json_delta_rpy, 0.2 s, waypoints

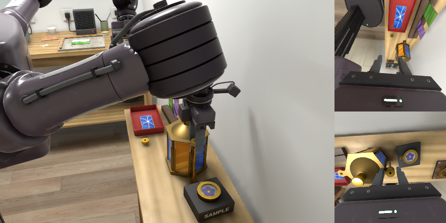R 476 -169 1004, 0 0 -100, -22 -98 0, 35. L 445 196 1123, -14 -59 -80, 97 -24 0, 45. Base. Camera 148 -655 1449, 38 76 -52, 89 -45 -1

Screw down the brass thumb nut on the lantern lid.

{"right": {"position": {"x": 0.2, "y": 0.6, "z": 0.4}, "rotation": {"roll": 0.0, "pitch": 0.1, "yaw": 22.0}}, "left": {"position": {"x": 0.0, "y": 0.4, "z": -0.1}}, "base": {"forward": -0.1, "left": 0.1, "turn_left": 0.0}}
